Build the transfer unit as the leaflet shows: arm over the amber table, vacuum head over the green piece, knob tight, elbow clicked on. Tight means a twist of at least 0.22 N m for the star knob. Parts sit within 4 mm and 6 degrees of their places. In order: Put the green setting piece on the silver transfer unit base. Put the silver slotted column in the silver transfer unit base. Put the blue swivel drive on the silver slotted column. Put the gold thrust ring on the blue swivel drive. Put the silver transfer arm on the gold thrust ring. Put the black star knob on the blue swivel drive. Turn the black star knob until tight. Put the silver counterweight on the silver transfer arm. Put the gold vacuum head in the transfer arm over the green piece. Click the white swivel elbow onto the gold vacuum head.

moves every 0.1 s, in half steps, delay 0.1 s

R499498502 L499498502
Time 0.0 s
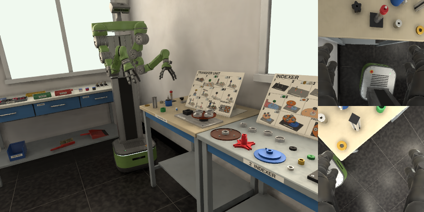C515 R445554653533593485483490402126t518426647i518574647m482574647r482426647e390535719 L512564740504589454414480454126t518574647i518426647m482426647r482574647e448544799

B504500502
B513501508
B525501515
B536502522
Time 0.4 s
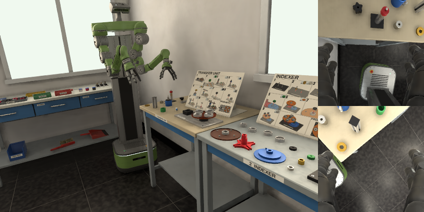C515 R448553652533593485485490402126t518426647i518574647m482574647r482426647e391535717 L513563740505589454414480452126t518574647i518426647m482426647r482574647e449544798

B545503527
B550504530
B551503530
B547503528
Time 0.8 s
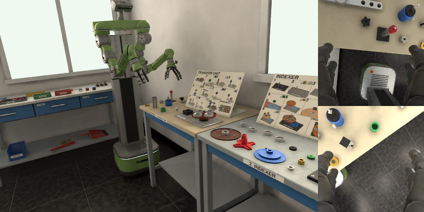C515 R470554636534593489493490401126t518426647i518574647m482574647r482426647e408535696 L528564729508589455419480445126t518574647i518426647m482426647r482574647e458544782

B540502524
R493494510 B528502518
B516501511
hold
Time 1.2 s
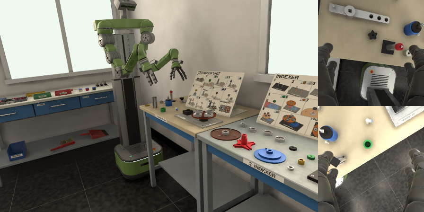C515 R484554628534593491499490400126t518426647i518574647m482574647r482426647e419535685 L536564725511589456422480441126t518574647i518426647m482426647r482574647e464544773

hold
hold
hold
hold
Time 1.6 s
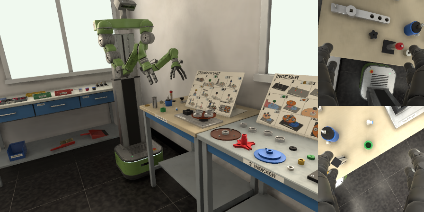C515 R483553630535593490499490401126t518426647i518574647m482574647r482426647e419535685 L535563726511589455422480441126t518574647i518426647m482426647r482574647e464544773

L502502496
hold
hold
hold
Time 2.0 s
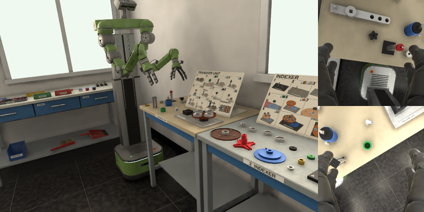C515 R484554628534593490499490400126t518426647i518574647m482574647r482426647e419535684 L536564725511589455422480441126t518574647i518426647m482426647r482574647e464544773

hold
hold
hold
L500502497501498499500
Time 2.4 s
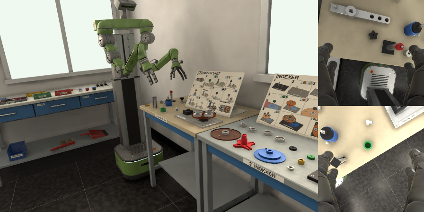C515 R484553629535593490499490401126t518426647i518574647m482574647r482426647e419535685 L536564725511589455422480441126t518574647i518426647m482426647r482574647e464544773

L500504497504496499500
L500504497504492499500
L503506497506490497500
L506508495507486496500
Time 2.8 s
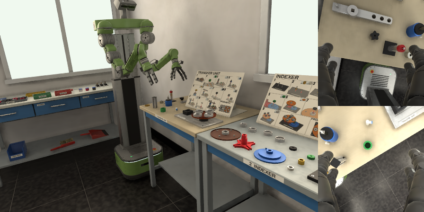C515 R484554629535593490499490400126t518426647i518574647m482574647r482426647e419535685 L537565724514590459425483436126t518574647i518426647m482426647r482574647e464545774

L505510490507484496500
L507510488507482493500e497500506
L508508485507482490500e497498508
L508506482505480487500e495500510
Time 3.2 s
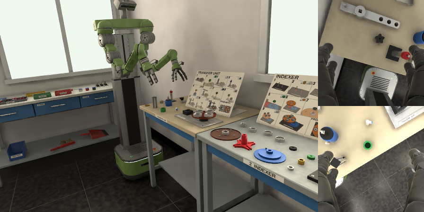C515 R484553629535593490499490401126t518426647i518574647m482574647r482426647e419535685 L539567722523591466433490427126t518574647i518426647m482426647r482574647e464545775

L509502478502476484500e497502511
L509498472501476483500e500502511
L508492465496476479500e500500514
L507488458491476476500e498500516
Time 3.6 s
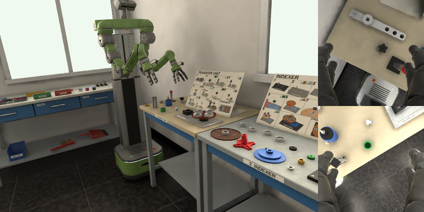C515 R484554629535593490499490400126t518426647i518574647m482574647r482426647e419535685 L541567717536589472443496418126t518574647i518426647m482426647r482574647e463545777

L504480452484476474500e498500518
L500472445478478474500e501500518
L492464436473482471500
L485454429467486468500
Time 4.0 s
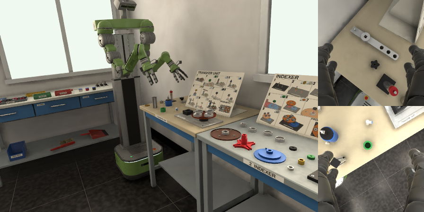C515 R484553629535593490499490400126t518426647i518574647m482574647r482426647e419535684 L543563706556577470457495410126t518574647i518426647m482426647r482574647e463545780

L477444423460492466500e506504524
L467432418453500464500e508498529
L452418413448510461500e509496533
L434404411443520460500e512498536
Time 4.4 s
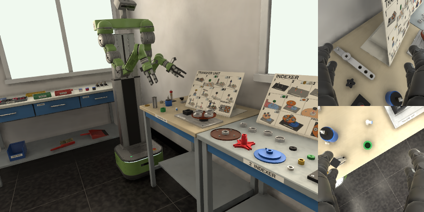C515 R484554629535593490499490400126t518426647i518574647m482574647r482426647e419535685 L538550689573551454458479412126t518574647i518426647m482426647r482574647e465546785

L412394412439532458500e514496536
L395390417438542463500e514494533
L382394427440550468500e513494526
L380404437444554475500e509496516
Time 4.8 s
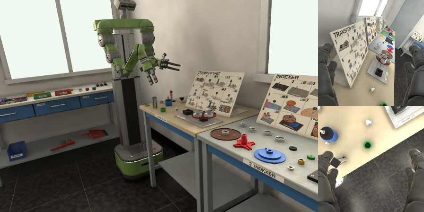C515 R484553629535593490499490400126t518426647i518574647m482574647r482426647e419535685 L519527671566506425433460437126t518574647i518426647m482426647r482574647e469545791

L387418447448556483500e503498506
Re500500500 L404434456456556491500e496498496
L426448462465556500500e489502485
L449462469474554505500
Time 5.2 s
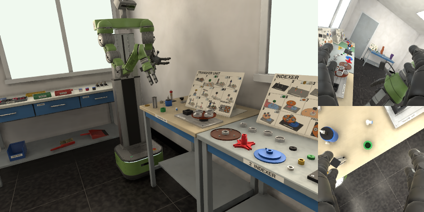C515 R484553629535593490499490401126t518426647i518574647m482574647r482426647e419535685 L496510660534473410414453482126t518574647i518426647m482426647r482574647e470544792

Re500502500 L467474471486550505500e487504468
L478488474496544501500e488504464
L481506477506540497500e494504464
L482518481516536491500e497506465
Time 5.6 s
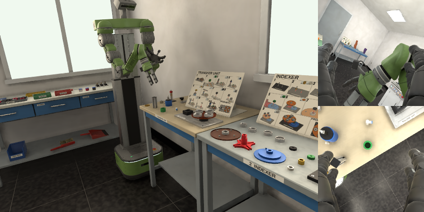C515 R484554629535593490499490400126t518426647i518574647m482574647r482426647e419535685 L487506653500467406415450517126t518574647i518426647m482426647r482574647e467545785

L479532484523532481500e500504467
L481550488531526474500e504504472
L480562494532522470500
L484572498535518464500
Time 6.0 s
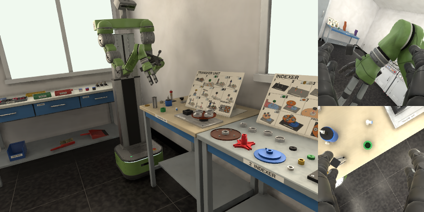C515 R484554629535593490499490400126t518426647i518574647m482574647r482426647e419535685 L483515650480484403413458525126t518574647i518426647m482426647r482574647e468546780

L490576504537516463500e508500479
L498578510538512462500e506502480
L507576513537510463500e506502483
L514572517534508466500e506500483
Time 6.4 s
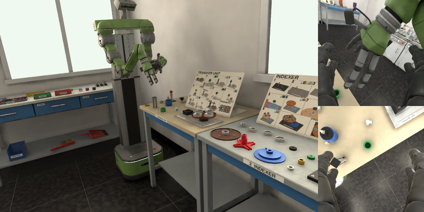C515 R484554629535593490499490400126t518426647i518574647m482574647r482426647e419536684 L481531651470515406406476526126t518574647i518426647m482426647r482574647e468546777

L518568522534506469500e506502486
L522560523532504473500e506502486
L523550522529502476500e506500486
L523542522525502480500e507502488
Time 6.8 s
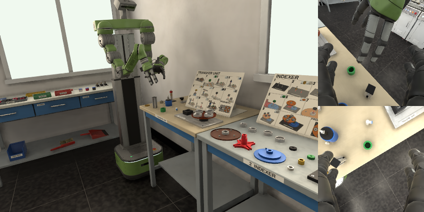C515 R484554629535593490499490400126t518426647i518574647m482574647r482426647e419536684 L486546655472541413404491526126t518574647i518426647m482426647r482574647e469546775

Re501498499 L519534520520500484500e505504490
L516526518516500485500
L512518513512500489500
L510514510509500495500
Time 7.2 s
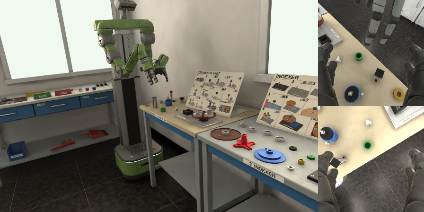C515 R484553629535593490499490400126t518426647i518574647m482574647r482426647e419536684 L490554659478556420403499526126t518574647i518426647m482426647r482574647e470547773

hold
L500500503501500499500
hold
hold
hold
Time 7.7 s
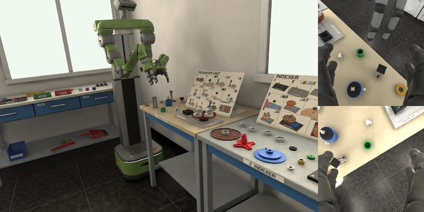C515 R484554629535593490499490400126t518426647i518574647m482574647r482426647e419536684 L491554660479557421403500526126t518574647i518426647m482426647r482574647e470547773

hold
hold
L497498503
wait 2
R494498497 Li500501500m500501500r500499500
R477496481500506500500t500505500i500495500m500495500r500505500 L499504496t500494500i500506500m500506500r500494500
R453494459500514500500 L500508489t500488500i500511500m500511500r500489500
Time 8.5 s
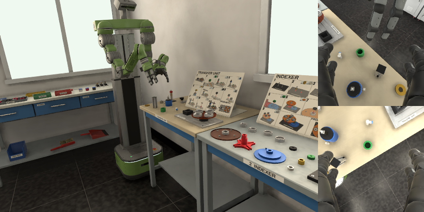C515 R483554628535593490499490400126t518426647i518574647m482574647r482426647e419536684 L491554660479557421403500526126t518574647i518426647m482426647r482574647e470547773

R427492437500520500500t500504500i500496500m500496500r500504500 L501514483t500489500i500511500m500511500r500489500
R408492422500526500500t500503500i500496500m500496500r500504500 L502516482t500491500i500511500m500511500r500489500
R388490413500530500500t500503500i500496500m500496500r500504500 L502520479501498499500t500494500i500511500m500511500r500489500
R376490414500532500500t500503500i500496500m500496500r500504500 L502520476504496499500t500495500i500511500m500511500r500489500
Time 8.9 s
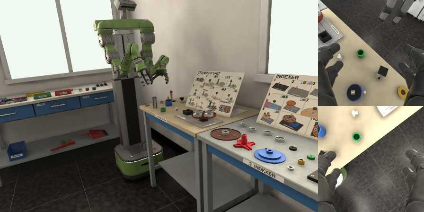C515 R467552614533593485483491402118t518433647i518566647m482566647r482433647e411535678 L492558656479557421403500526102t518560647i518441647m482441647r482559647e472547770

R368488421499532501500t500503500i500496500m500496500r500504500 L502522473504494499500t500495500i500511500m500511500r500489500
R364488428499532501500t500503500i500496500m500496500r500504500 L504524472504492499500t500493500i500511500m500511500r500489500
R361488436499532501500t500503500i500496500m500496500r500504500 L504526472504492499500t500492500i500504500m500504500r500496500
R358488444500532500500t500503500i500497500m500497500r500504500 L505526473504492499500t500492500i500504500m500504500r500496500
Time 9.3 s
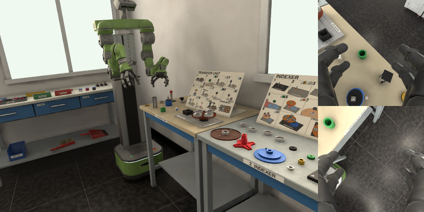C515 R443550600529593479464490407110t518436647i518562647m482562647r482438647e403534674 L492562651482560422403500522084t518553647i518453647m482453647r482547647e473547767

R354490453499534501500t500503500i500497500m500497500r500504500 L505524473504492499500t500492500i500503500m500503500r500497500
R351492461499534501500t500503500i500496500m500496500r500504500 L504524472504492499500t500498500i500511499m500511499r500489499
R350496471499534501500t500503500r500504500 L505526473506494497500t500502500i500501500m500501500r500499500
R349498479500532503500t500503500i500496500m500496500r500504500 L505526473504494499500t500498500i500499500m500499500r500501500
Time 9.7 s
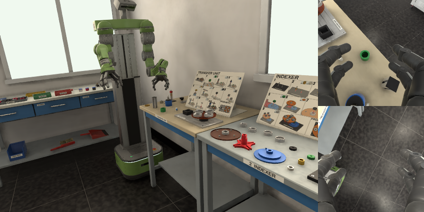C515 R413549589524593473443490418102t518441647i518558647m482558647r482443647e391534670 L493568645487563423401500517069t518544647i518459647m482459647r482541647e474547763

R349498488500532503500t500503500i500496500m500496500r500504500 L505526473504492499500
R347496495500532500500t500503500i500496500m500496500r500504500 L505526473504492499500
R347498506500534500500t500504500i500496500m500496500r500504500 L505526473506492500500
R347498515500534503500t500504500i500496500m500496500r500504500 L505528476506492500500
